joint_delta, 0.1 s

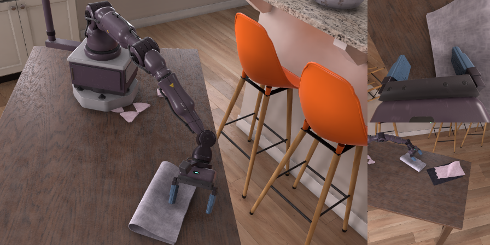R joints -44 84 17 47 -83 47 -70, 472 423 959, 71 -4 -70, -11 -99 -5, 94. Camera 1147 490 1787, -77 -12 -63, -20 98 6

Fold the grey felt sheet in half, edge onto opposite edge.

R500491504498506504489500
